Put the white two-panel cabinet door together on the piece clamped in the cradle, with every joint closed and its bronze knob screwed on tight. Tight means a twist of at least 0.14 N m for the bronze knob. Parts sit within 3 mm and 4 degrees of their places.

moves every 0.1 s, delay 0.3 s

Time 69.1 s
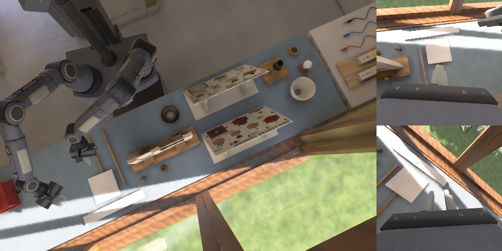C582 R347834201531582452449472419011e327744296 L377833245503583445401493484000e432747317

R507551505506525491500 L531545472502492498500
R506548505506523492500 L530543474502492498500
R506545505505521493500 L529540475501492499500
R506534505504516494500 L522531481500494499500
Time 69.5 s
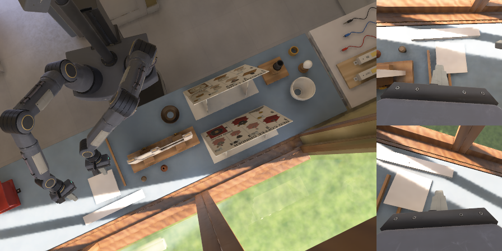C582 R350857203524584452420489441000e332753288 L390853233513585449404497472000e432761308

R503521504502511496500 L515520487500496499500
R501509502501506498500 L507509494
L503502499
hold
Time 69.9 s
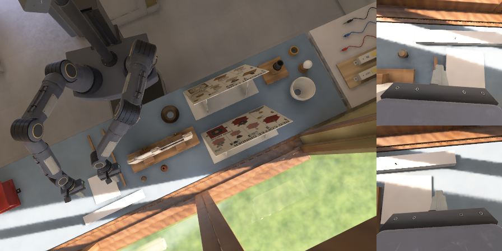C582 R351872204520585452408500462000e335761283 L400867224519585452407500463000e432774302

hold
hold
hold
hold
R500498501 L500499502
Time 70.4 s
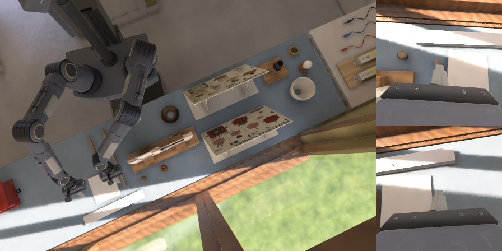C582 R352873204519586452407500463000e336762283 L400868223519585452407500463000e432775302

hold
L500499501
R500499501
hold
R502506502 L498505501
R505517503 L495516500
R506523504 L493522499e487520496
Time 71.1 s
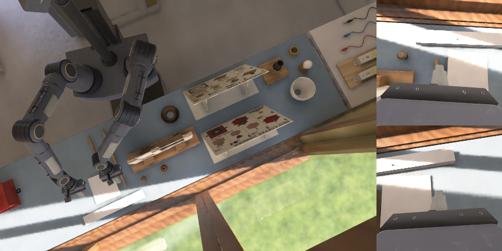C582 R351873204519586452407500463000e336762283 L400868223519585452407500463000e432775302

R505521503 L495520499500500500500e489518497
R504515503 L497514500
R504510503 L498510500
R504507503 L497506500
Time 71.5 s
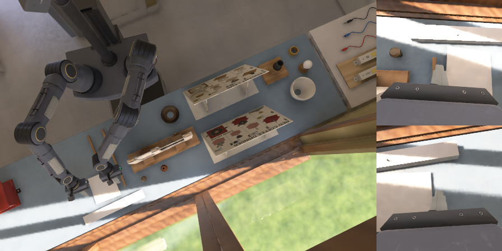C582 R353881205519586452407500463000e335768280 L398876223519586452407500463000e428781301

R505502502 L495502499
R508501503 L494500499
R510502504 L495499499
R510500505 L496499499
